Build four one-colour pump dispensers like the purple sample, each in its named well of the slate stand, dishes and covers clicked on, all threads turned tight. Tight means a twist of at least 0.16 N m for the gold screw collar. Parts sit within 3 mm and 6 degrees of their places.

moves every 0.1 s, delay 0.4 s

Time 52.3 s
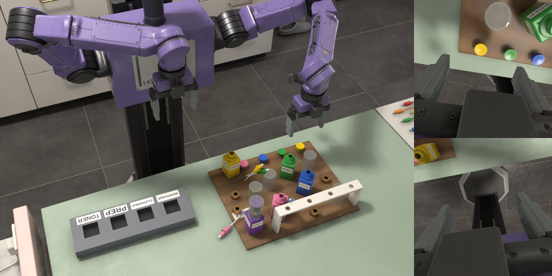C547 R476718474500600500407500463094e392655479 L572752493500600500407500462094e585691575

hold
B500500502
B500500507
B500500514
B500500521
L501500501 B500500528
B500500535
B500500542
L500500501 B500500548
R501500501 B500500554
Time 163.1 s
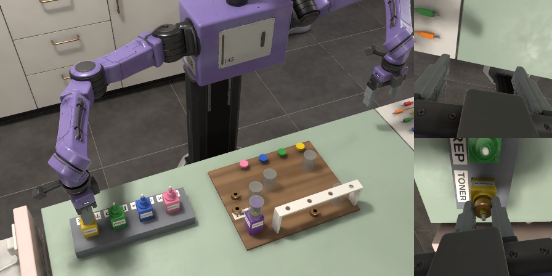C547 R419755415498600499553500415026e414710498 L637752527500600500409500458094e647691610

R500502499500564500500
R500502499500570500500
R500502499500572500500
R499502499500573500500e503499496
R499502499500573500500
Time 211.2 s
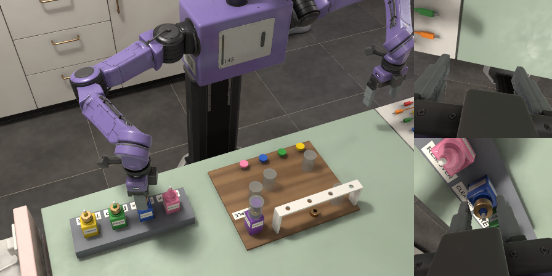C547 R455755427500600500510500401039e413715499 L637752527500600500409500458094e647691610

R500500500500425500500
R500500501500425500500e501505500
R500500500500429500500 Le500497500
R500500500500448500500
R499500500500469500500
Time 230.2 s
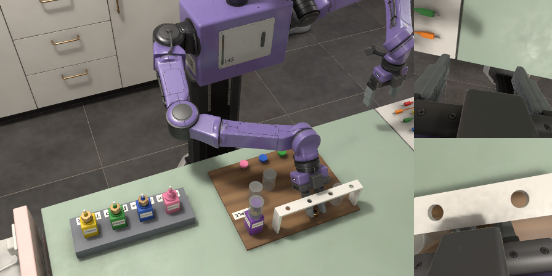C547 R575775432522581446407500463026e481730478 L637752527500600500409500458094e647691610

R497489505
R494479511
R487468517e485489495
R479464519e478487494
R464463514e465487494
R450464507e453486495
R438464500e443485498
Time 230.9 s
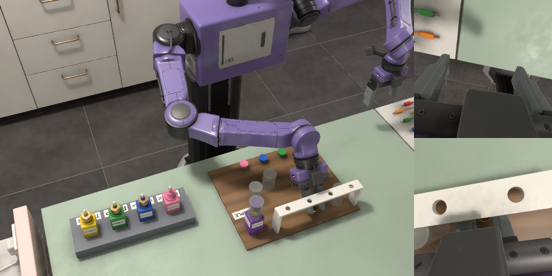C547 R574772433522581445407500463026e480729478 L637753527500600500409500458094e647691610

R432465498500501501500e439485502
R429465497e437487507
R429465497e436487512
R428467496501501501500e438485516
R427470496e438485521
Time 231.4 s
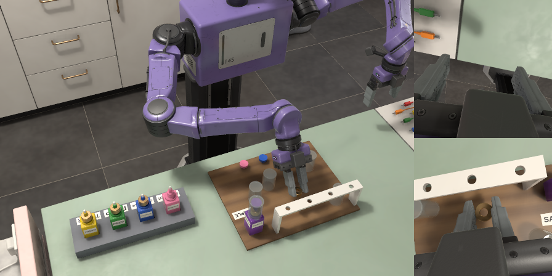C547 R561759437523581445407501462026e465724476 L637753527500600500409500458094e647691610

R425474495e437488527
R423478496e437490533
R422484496500501501500e438491539
R421489496e442491544
R421494496500502500500e444491550
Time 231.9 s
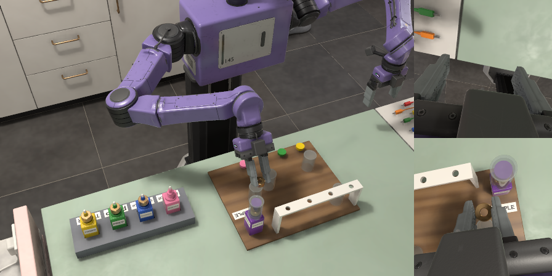C547 R531745436522581445407500463026e441718480 L637753527500600500409500458094e647691610

R421498496
R422503496501501500500
R426506496
R437509497
R450510497
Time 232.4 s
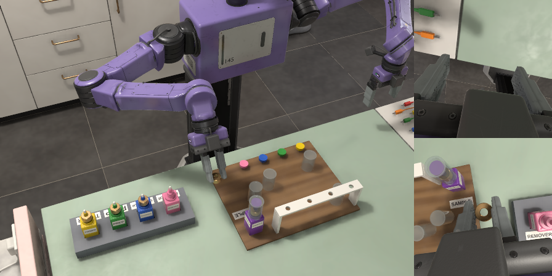C547 R504740434521581445407500464026e417715495 L637752527500600500409500458094e647691610

R469508498500501501500
R484505499
hold
hold
hold
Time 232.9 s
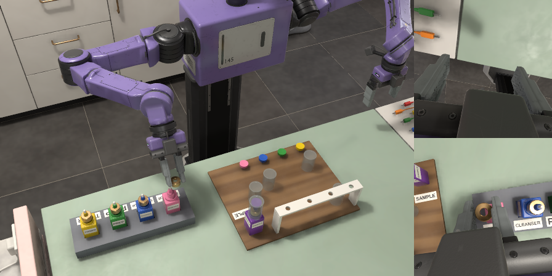C547 R476743432521581445406500465026e402711515 L637752527500600500409500458094e647691610

R500504500
R500509500501500499500
R500515500
R500519500
R500519500
R500517501
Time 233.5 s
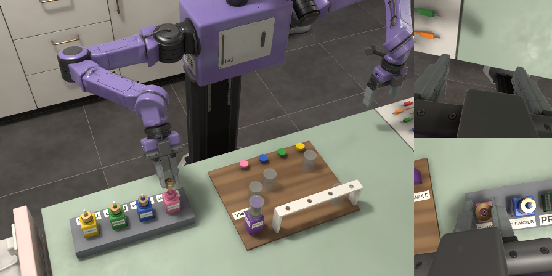C547 R473744432520581445406499466026e401711518 L637752527500600500409500458094e647691610

R500514501
R500511501
R500508500
hold
hold
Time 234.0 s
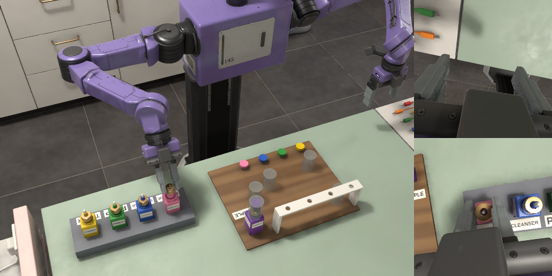C547 R473750432520581446406500466026e400711518 L637752527500600500409500458094e647691610

hold
hold
R500502500500500500513
hold
hold
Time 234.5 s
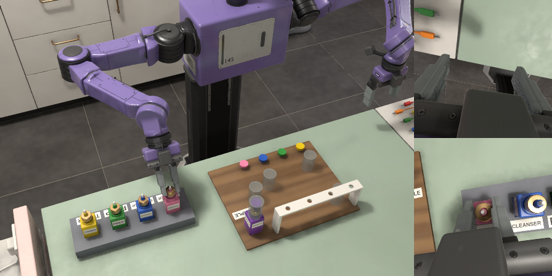C547 R473753432520581445406500466026e400711518 L637752527500600500409500458094e647691610

hold
R500499500
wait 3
R499488503
R498478506500498502500
R498473506500488508500
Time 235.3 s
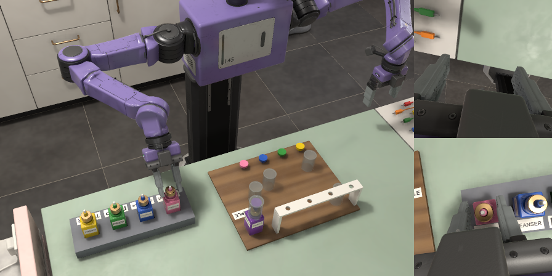C547 R473753432520581445406500466039e400711519 L637752527500600500409500458094e647691610

R498478504499476517500
R499486502499463525500
R500494501499453531500
R500498501499448533500
R500499501499445533500
R500500501499443531500
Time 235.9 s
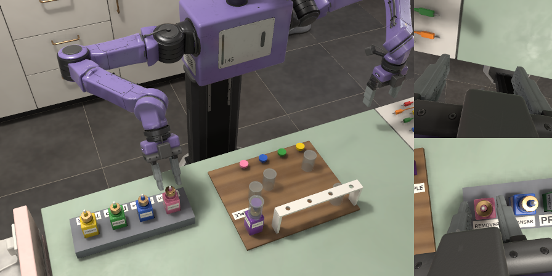C547 R473746434520582447410494457039e400711519 L637752527500600500409500458094e647691610

R500500501500442530500
R500501500501441528500
R499501500501441527500
R500501500502440525500
R500500500502439524500e511504483 Le500500499
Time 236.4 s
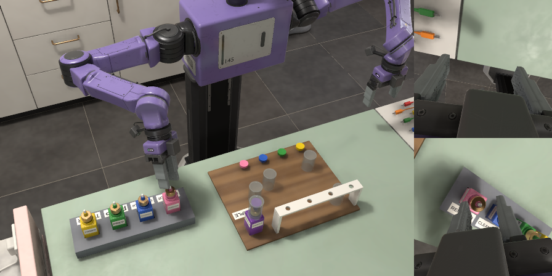C547 R473745434516589458465465413039e403712513 L637752527500600500409500458094e647691610

R500500500503438522500
R500501500503438521500
R500501500504437519500
R500500500504437517500
R500500500505437515500
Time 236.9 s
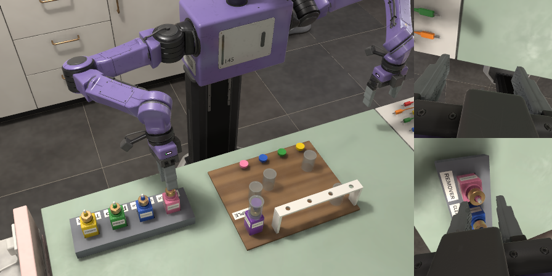C547 R473745434512594469541467415039e407712506 L637752527500600500409500458094e647691610

R500500500506437513500e514505484 Le500500499
R500500500507436512500
R500501500507437510500
R500501500507441508500
R500500500507448506500
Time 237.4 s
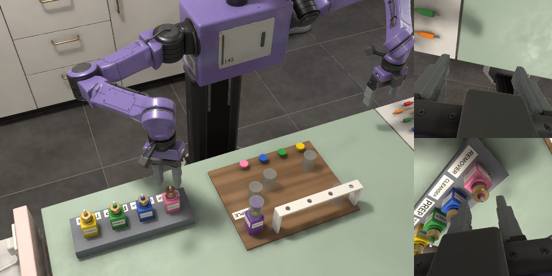C547 R473745434506598483598491484039e412713500 L637752527500600500409500458094e647691610

R500500500506460504500
R501500500504472502500
R500500499502484501500
R500500500
hold
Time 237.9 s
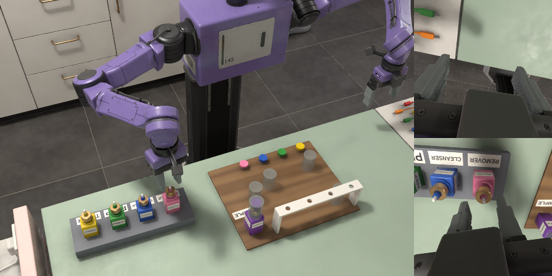C547 R473746434502600495583501555039e417715495 L637752527500600500409500458094e647691610

hold
R500500500
hold
R500502500e501505500
R500509500
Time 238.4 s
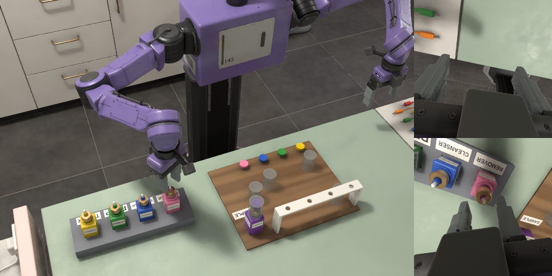C547 R473746434500600500561500579039e418715493 L637752527500600500409500458094e647691610

R500518501
R500525501
R499526501
R500519500
R500511500
hold
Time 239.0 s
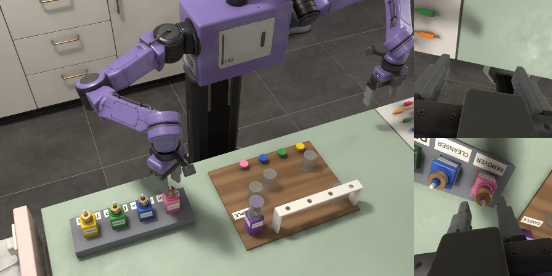C547 R473748434500600499561500579039e418716494 L637753527500600500409500458094e647691610

hold
hold
hold
R500500500501500500461
hold
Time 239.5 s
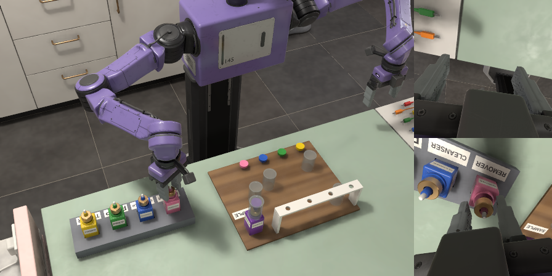C547 R473755434500600500562500579039e417718495 L637752527500600500409500458094e647691610

hold
hold
hold
hold
hold
hold
